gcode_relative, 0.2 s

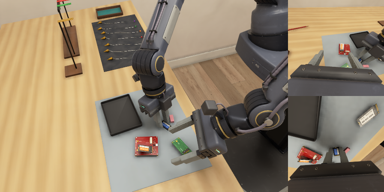R 569 -72 14, -7 23 -97, -96 -29 0, 21. L 607 59 97, 70 -36 -61, -46 -89 0, 82. Camera 783 297 603, -26 -62 -73, -89 45 -6

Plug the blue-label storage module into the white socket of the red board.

T1 G91 G1 X0.1 Y-0.7 Z10.9 A0.0 B0.0 C0.0 S11.3
